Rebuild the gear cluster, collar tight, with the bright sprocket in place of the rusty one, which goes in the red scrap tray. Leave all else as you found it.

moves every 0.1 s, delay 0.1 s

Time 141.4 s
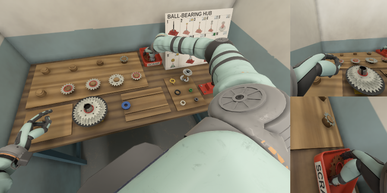C558 R516639413520597512434504575077t513509606i519597600m503600605e568566340 L427609288547571553561518423000t528435580i524408602m504466554e426617182

Ri502502499
Ri501502499m500505498
Ri500504498m500505498
Ri499504498
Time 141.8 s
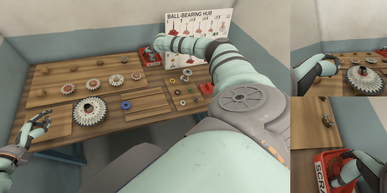C558 R516639413520597512434504575081t514502606i521600599m503606602e568566340 L427609289547571553561518423000t528435580i524408602m504466554e426617182

Ri499504497m500502498
Ri499502499m500502499
Ri500502499m500501499
Ri500502499
hold
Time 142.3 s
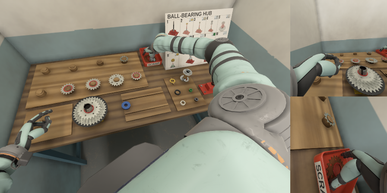C558 R516639413520597512434504575081t514501605i520604597m503610600e568566340 L427609289547571553561518423000t528435580i524408602m504466554e426617182

Ri500502499
R500498499i500501499
R500489501
R500481503500501501500
R500483503499508504500
